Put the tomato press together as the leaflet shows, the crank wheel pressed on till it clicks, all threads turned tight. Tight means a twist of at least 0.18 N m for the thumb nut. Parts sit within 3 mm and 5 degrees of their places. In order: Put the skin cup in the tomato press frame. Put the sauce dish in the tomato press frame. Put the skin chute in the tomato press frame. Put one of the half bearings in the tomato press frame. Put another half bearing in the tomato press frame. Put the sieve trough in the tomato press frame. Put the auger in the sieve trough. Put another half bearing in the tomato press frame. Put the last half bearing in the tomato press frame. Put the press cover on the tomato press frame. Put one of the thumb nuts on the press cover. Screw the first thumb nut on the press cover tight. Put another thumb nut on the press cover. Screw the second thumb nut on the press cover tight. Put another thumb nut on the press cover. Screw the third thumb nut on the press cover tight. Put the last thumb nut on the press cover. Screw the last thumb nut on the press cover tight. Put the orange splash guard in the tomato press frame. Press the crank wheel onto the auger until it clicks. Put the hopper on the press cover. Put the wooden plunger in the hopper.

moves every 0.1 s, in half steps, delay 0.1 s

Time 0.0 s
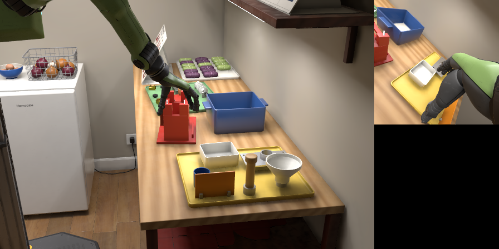C525 R490635569500600500592500539096t515488623i521606624m504606625r487607622e434527533

hold
E490500
E465500
E432500
E404501
E393501
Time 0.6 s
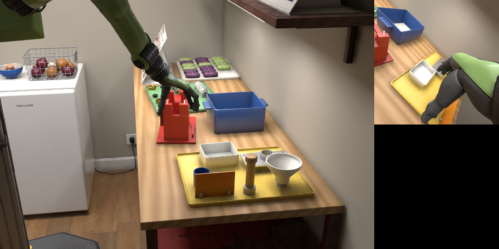C525 R490635569500600500592500539096t515488623i521606624m504606625r487607622e434527533

E402501
E431500
hold
hold
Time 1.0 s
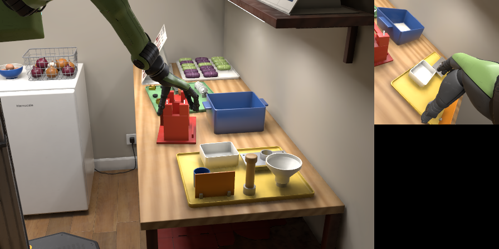C525 R490635569500600500592500539096t515488623i521606624m504606625r487607622e434527533

hold
hold
hold
hold
R499482498500502485500
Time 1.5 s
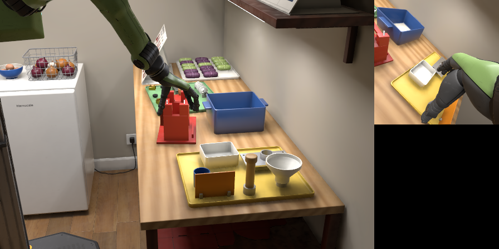C525 R490635569500600500592500539096t515488623i521606624m504606625r487607622e434527533

R500464494503504471500
R508454484502506464500
R523454467499510466500
R543458447495516467500
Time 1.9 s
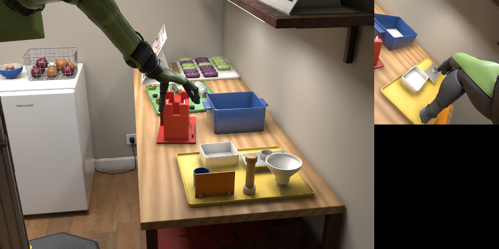C525 R493626565523597500591479534096t515488623i521606624m504606625r487607622e421534519

R558464430492520471500
R559468419491524473500
R552472413492526475500
R541478407493528477500
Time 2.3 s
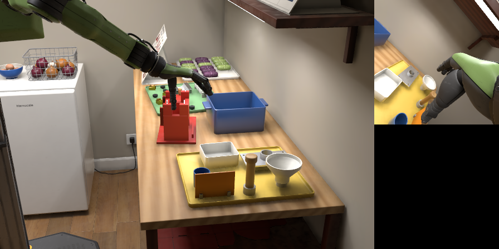C525 R505619548540591489590462521096t515488623i521606624m504606625r487607622e412545512

R535486403491530480500
R528498401491534484500
R523510404493536488500
R513530412493536494500
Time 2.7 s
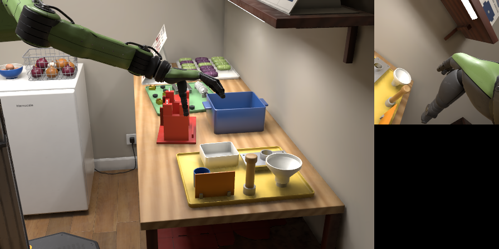C525 R512618527546585474588453502096t515488623i521606624m504606625r487607622e404562510

R507548423496536500500
R501568445499536507500
R498584470502534514500
R498594501504526520500
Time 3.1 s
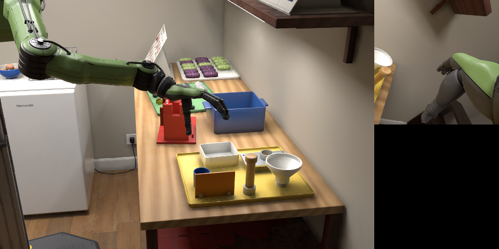C525 R511630514536586463588456482096t515488623i521606624m504606625r487607622e402587519

R498594527507520523500
R498588551508512525500
R497580566509506527500
R499570576510502524500
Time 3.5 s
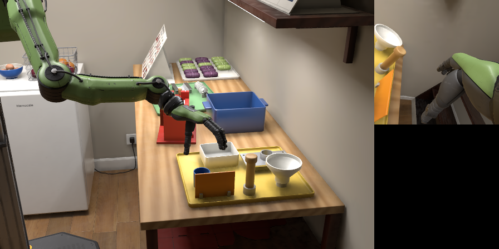C525 R510650522515592465591473469096t515488623i521606624m504606625r487607622e408603536

R501564584512498523500
R502558592511494521500
R504554592510492520500
R504558566511494515500
